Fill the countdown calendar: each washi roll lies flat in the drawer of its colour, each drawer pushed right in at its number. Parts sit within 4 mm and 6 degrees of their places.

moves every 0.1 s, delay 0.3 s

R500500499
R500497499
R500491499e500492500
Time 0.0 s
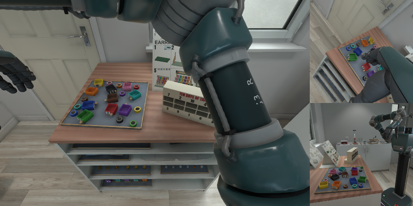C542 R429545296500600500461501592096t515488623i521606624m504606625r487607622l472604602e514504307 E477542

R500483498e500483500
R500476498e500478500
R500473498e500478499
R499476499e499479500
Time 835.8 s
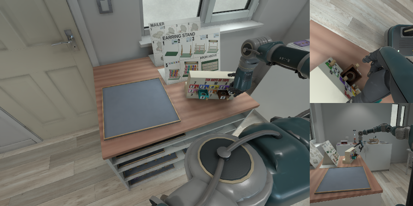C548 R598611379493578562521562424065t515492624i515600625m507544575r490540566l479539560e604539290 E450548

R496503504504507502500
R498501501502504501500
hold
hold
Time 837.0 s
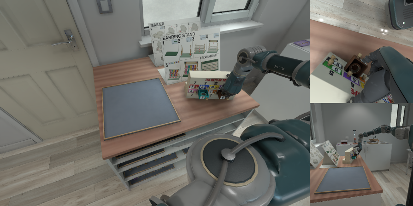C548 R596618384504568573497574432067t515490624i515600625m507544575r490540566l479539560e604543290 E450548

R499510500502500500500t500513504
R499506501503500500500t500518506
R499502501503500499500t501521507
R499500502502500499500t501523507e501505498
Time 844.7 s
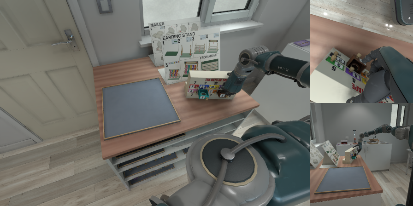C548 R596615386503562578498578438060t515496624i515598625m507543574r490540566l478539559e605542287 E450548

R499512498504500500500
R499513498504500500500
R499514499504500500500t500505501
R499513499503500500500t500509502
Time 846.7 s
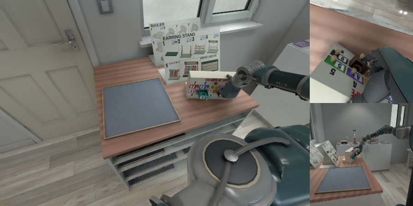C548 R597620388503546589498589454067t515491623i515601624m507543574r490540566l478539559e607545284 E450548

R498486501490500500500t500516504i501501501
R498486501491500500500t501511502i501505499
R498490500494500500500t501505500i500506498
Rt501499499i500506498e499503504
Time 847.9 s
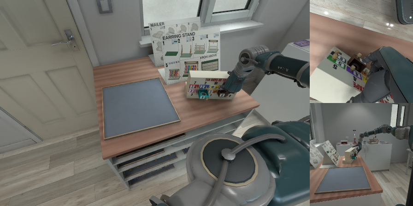C548 R596614386503561579498579439066t515491624i515600625m507543574r490540566l478539559e605542287 E450548

R499492487498496498500t500508501i500497500
R500497490495491496500t500513501i500491500
R501501495493488494500t500513500i500492499
R500504498492487493500t500510500i500495499
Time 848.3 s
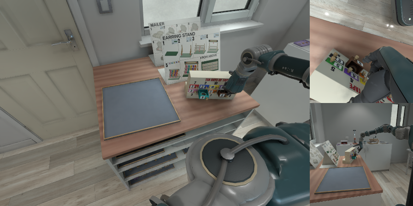C548 R596611382503562579499579438066t515490624i515600626m507543574r490540566l478539559e606541284 E450548

R500505499492486492500t500511500i500493499
R500506499492486492500t500512500i500488500
R500506498493486491500t500510500i500489500e496501512
R500506498494486490500t500509500i500488500
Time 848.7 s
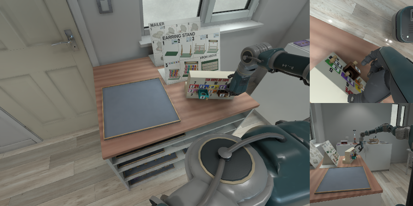C548 R597613380496569572517571432046t515506625i515590626m507543574r490540566l478539559e605539285 E450548

R500506498494486490500t500509500i500488500
R501505498494486490500t500509500i500490500
R500506498495486489500t500503500
R499506498496486489500t500504500
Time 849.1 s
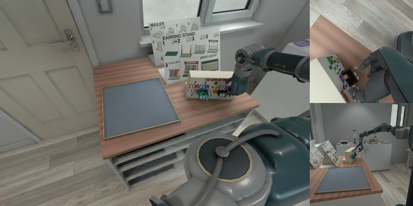C548 R597616379491577563540561431025t515519625i515574626m507543574r490540566l478539559e604538289 E450548

R500507498497486488500t500504499i500494499
R500507498497486488500t500502500i500499500
R500507498498487488500e497500507
R499507497499487488500
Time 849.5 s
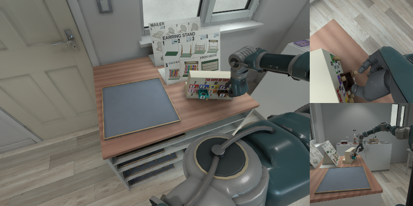C548 R598618378491583556562548438015t515526625i516567626m507543574r490540566l478539559e602535292 E450548

R499507497500487488500
R500507496500487488500
R500507497501487488500
R501508497503487487500
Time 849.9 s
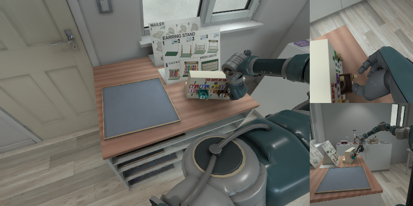C548 R598622377495585552581534452013t515527625i516566626m507543574r490540566l478539559e601534295 E450548

R500508496504487487500
R500508496504487488500
R500508496505487489500
R500509496506487489500
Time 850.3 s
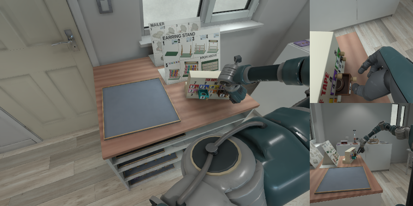C548 R599625377500584554593519469013t515527625i516566626m507543574r490540566l478539559e599532296 E450548

R500508496506488490500e500506503
R500507496505491492500
R500504497504494495500
hold
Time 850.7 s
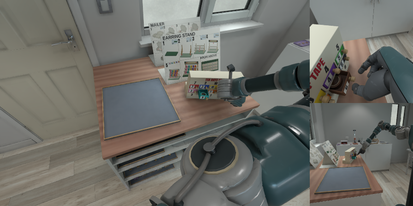C548 R599629375503580560599505489013t515527625i516566626m507543574r490540566l478539559e599531298 E450548

hold
hold
R499499501
R499500502
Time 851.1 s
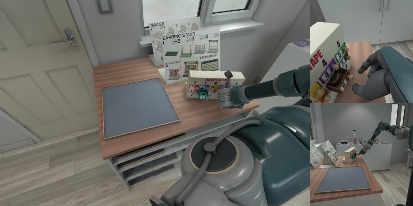C548 R599630375503577564600500496013t515527625i516566626m507543574r490540566l478539559e599533298 E450548

R499501505
R500502507
R499502508
R499502507t500504500i500497500
R499501505t500506500i500495500
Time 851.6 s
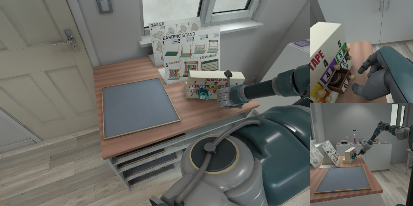C548 R600631376503577564600500496013t515527625i516566626m507543574r490540566l478539559e598533299 E450548

R500500503t500506500i500494500
Rt499506500i500494500
Rt500506500i500494500
Rt501506500i501494500
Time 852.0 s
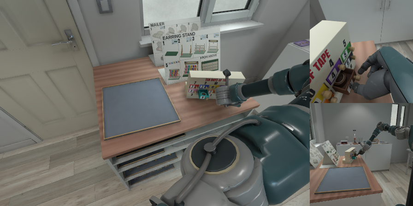C548 R600632379503577564600500496009t515530625i516563626m507543574r490540566l478539559e598535301 E450548

Rt501503499i501497499
Rt501513495i502488495m500500498r500500499l501500499
R499500500t503523490i504478490m500500497r500500497l501500497
Rt503525489i504476489m500500497
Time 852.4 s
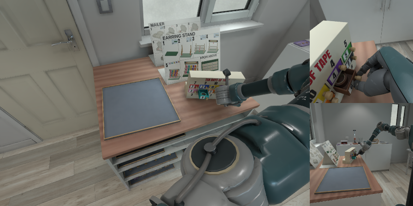C548 R600632379503577564600500496001t514535625i516558626m507543574r490540566l478539559e598535301 E450548

Rt502517494i503484494m500500497r500500497l500500497
Rt502513496i502487495m500500497r500500497
Rt502515495i502484494m500500497l500501498
Rt502513496i502487495m500500497r500500497l501501498
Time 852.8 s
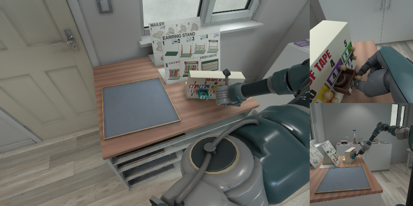C548 R600632379503577564600500496000t515536624i516557626m507543572r491540564l479539557e598535301 E450548

Rm500500497l500501498
R499500498m500500497r500500497l500501498
R499500496m500500497r499501498l500500498
R499500495
R500499494t501515495i502486495m500501498r500501499l500501499
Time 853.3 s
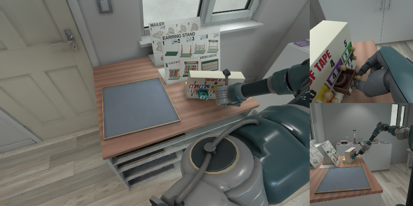C548 R600632380503577564600500496000t515536624i516557626m507544567r491540559l479541553e597535301 E450548

R500499494t501518493i503483493r500501499
R500500494t502521492i504480492
R500500494t502523491i504478490r500501499
R499499494t501525489i502474487r500502499
